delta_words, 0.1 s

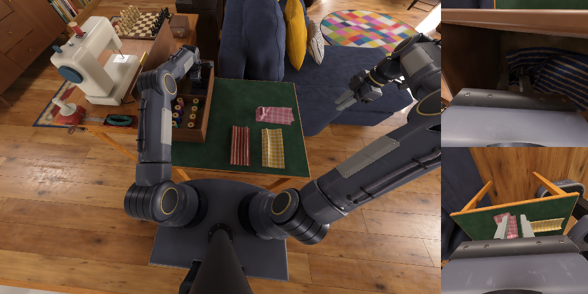R 492 472 421, -20 98 3, -17 0 -98, 26. L -131 624 745, 3 93 37, -8 37 -92, 20. Base. Head 6 64. Camera 655, 0 90 43, 100 0 0

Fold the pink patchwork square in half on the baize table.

R right 0 L right 6 away 2 tipaway 0 B500500500
